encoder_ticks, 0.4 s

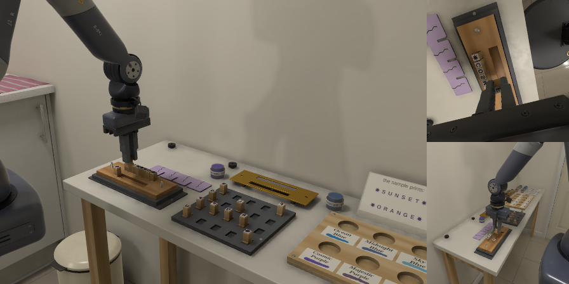R joints -4 35 107 -1 37 87, 428 23 87, 1 -1 -100, -99 -14 -1, 13. Torso joints 547. Camera -95 -801 493, 66 66 -36, 71 -70 1
2005,2451,3267,2040,2469,3033,13,547

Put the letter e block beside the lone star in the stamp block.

1971,2487,3285,2045,2417,3063,7,547
